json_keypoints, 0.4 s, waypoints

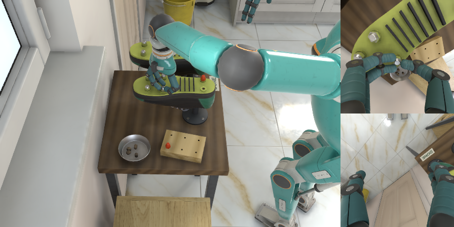R 420 -16 260, 0 0 -100, 0 100 0, 126, tips 0 -75 146, 12 74 147, -12 74 147. L 476 425 165, 0 0 -100, -100 5 0, 7, tips 0 14 130, 12 -10 131, -12 -8 131. Base. Camera -38 994 971, 41 -48 -77, -76 -65 1
{"right": {"points": [420.6, -16.5, 379.9, 420.2, -89.5, 259.9, 420.3, 56.6, 259.9], "thumb": [0.0, -74.9, 145.6], "index": [11.5, 73.6, 146.7], "middle": [-11.5, 73.6, 146.7]}, "left": {"points": [476.1, 424.8, 284.5, 462.8, 425.8, 164.5, 489.3, 424.4, 164.5], "thumb": [0.0, 14.4, 129.6], "index": [11.5, -10.4, 131.5], "middle": [-11.5, -8.2, 130.8]}, "base": [0.0, 0.0, 0.000]}

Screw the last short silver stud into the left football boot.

{"right": {"points": [420.1, -16.2, 379.5, 419.9, -89.2, 259.5, 420.2, 56.9, 259.5]}, "left": {"points": [476.6, 424.2, 286.8, 459.1, 421.5, 166.8, 493.8, 427.5, 166.8], "thumb": [0.0, 17.3, 129.7], "index": [11.5, -15.5, 131.5], "middle": [-11.5, -14.8, 130.8]}, "base": [-0.4, -0.3, 0.000]}
